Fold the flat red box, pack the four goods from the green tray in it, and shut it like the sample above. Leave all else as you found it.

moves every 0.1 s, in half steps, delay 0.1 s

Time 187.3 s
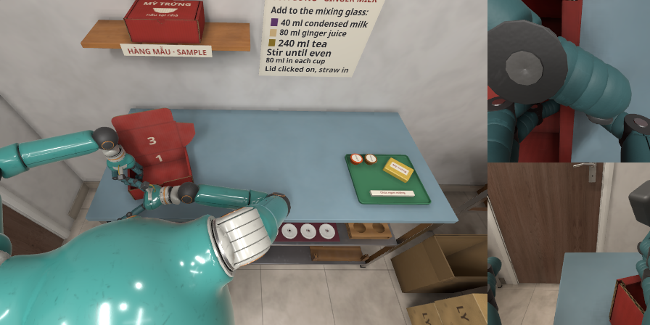C554 R397687339401514493493499600126t500420643i512580644m488580644e529686335 L392702371500600500404500472017t500517645i512483647m488484646e333630327

R500538500 L499502502
R502546501m500499500
R503544503
Rm500498500
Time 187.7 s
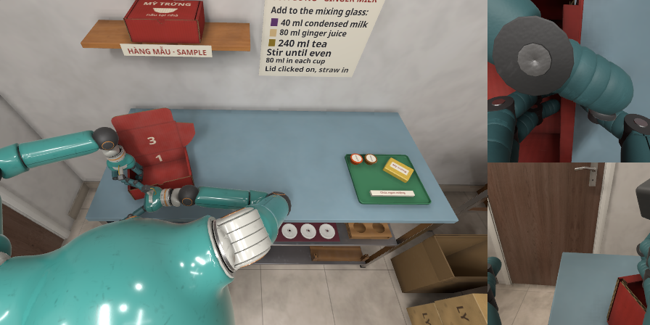C554 R397689339401512494493492599126t500420643i512580644m488580643e529685336 L392702370500600500404500472017t500517645i512483647m488484646e333630327

R502538501m500498500
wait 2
Rm500498501
Lt500496500i500505500m500504500
Rm500498502
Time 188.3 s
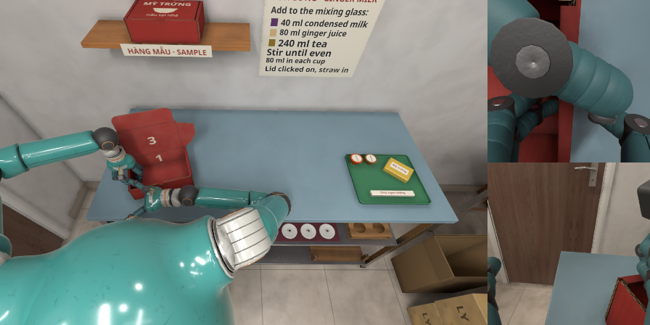C554 R397689339401512494493490599126t500420643i512580644m488580643e529685336 L392702370500600500404500472017t500517645i512483647m488484646e333630328

Lt500496500i500505500m500505500
Lt500496500i500501499m500501500
Lt500496500i500500499m500499500
Lt500496501m500499500
